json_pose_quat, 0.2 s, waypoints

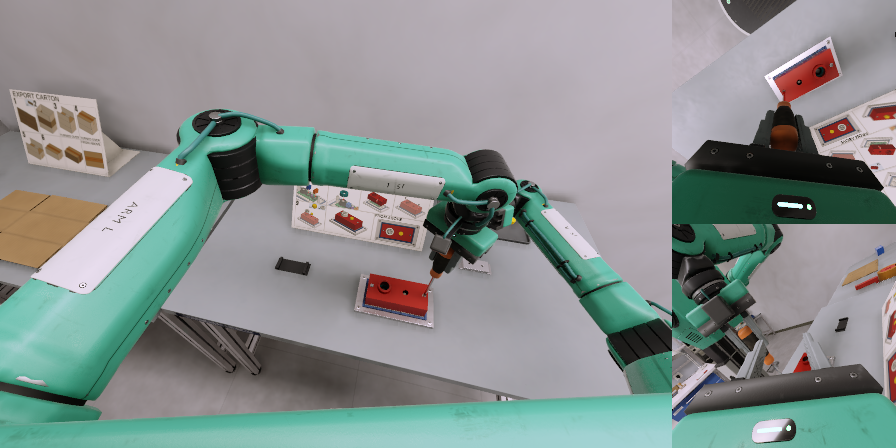R 533 -285 223, -35 94 2, 86 33 -39, 55. L 433 -235 218, 0 -1 -100, 82 57 0, 29. Base. Head -2 49. Camera 133 -6 684, 66 -3 -75, -4 -100 0
{"right": {"position": [0.533, -0.285, 0.223], "rotation": [0.654, -0.506, -0.484, -0.285], "gripper": 0.055}, "left": {"position": [0.433, -0.235, 0.218], "rotation": [0.002, 0.463, 0.886, -0.003], "gripper": 0.029}, "base": [0.000, 0.000, 0.000], "head": [-0.040, 0.849]}

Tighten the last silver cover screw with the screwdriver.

{"right": {"rotation": [0.651, -0.505, -0.488, -0.286]}, "left": {"position": [0.433, -0.235, 0.220], "rotation": [0.000, 0.461, 0.887, 0.000], "gripper": 0.000}, "head": [-0.041, 0.849]}
